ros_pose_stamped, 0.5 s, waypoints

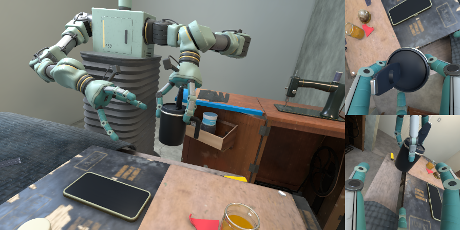R 526 286 94, 8 93 -37, 100 -9 0, 142, tips 0 -82 147, 71 41 147, -72 41 146. L 531 436 117, 48 3 -87, 6 -100 0, 66, tips 0 56 147, 25 -22 149, -28 -21 150. Camera 1041 531 305, -92 -21 -34, -25 96 10
right_pose: {position: {x: 0.5263, y: 0.2864, z: 0.0943}, orientation: {x: -0.611, y: -0.556, z: -0.415, w: 0.381}}
right_gripper: {position: 0.1421}
right_thumb: {thumb_x: 0.0000, thumb_y: -0.0822, thumb_z: 0.1469}
right_index: {index_x: 0.0708, index_y: 0.0409, index_z: 0.1466}
right_middle: {middle_x: -0.0717, middle_y: 0.0410, middle_z: 0.1464}
left_pose: {position: {x: 0.5306, y: 0.4356, z: 0.1168}, orientation: {x: -0.968, y: -0.029, z: -0.250, w: 0.009}}
left_gripper: {position: 0.0664}
left_thumb: {thumb_x: 0.0000, thumb_y: 0.0556, thumb_z: 0.1472}
left_index: {index_x: 0.0255, index_y: -0.0216, index_z: 0.1494}
left_middle: {middle_x: -0.0278, middle_y: -0.0206, middle_z: 0.1500}

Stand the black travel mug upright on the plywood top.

right_pose: {position: {x: 0.5262, y: 0.2818, z: 0.0948}, orientation: {x: -0.611, y: -0.556, z: -0.414, w: 0.382}}
right_thumb: {thumb_x: 0.0000, thumb_y: -0.0819, thumb_z: 0.1470}
right_index: {index_x: 0.0708, index_y: 0.0410, index_z: 0.1465}
right_middle: {middle_x: -0.0714, middle_y: 0.0407, middle_z: 0.1466}
left_pose: {position: {x: 0.6299, y: 0.5605, z: 0.1117}, orientation: {x: -0.962, y: -0.132, z: -0.237, w: 0.038}}
left_gripper: {position: 0.0517}
left_thumb: {thumb_x: 0.0000, thumb_y: 0.0294, thumb_z: 0.1440}
left_index: {index_x: 0.0153, index_y: -0.0059, index_z: 0.1447}
left_middle: {middle_x: -0.0157, middle_y: -0.0071, middle_z: 0.1457}
